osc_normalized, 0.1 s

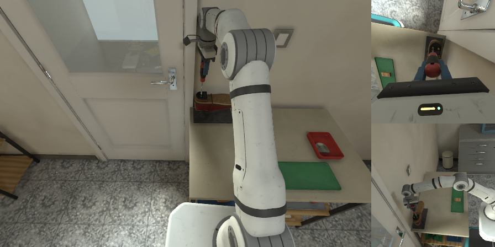R 726 126 347, 3 1 -100, 95 31 3, 31. Base. Head 5 50. Camera -1 156 820, 64 5 -77, 8 -100 0

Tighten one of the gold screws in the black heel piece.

[-0.006, 0.003, -0.001, 0.010, -0.002, -0.355, 0.60, 0.000, 0.000, 0.000, 0.000, 0.000]
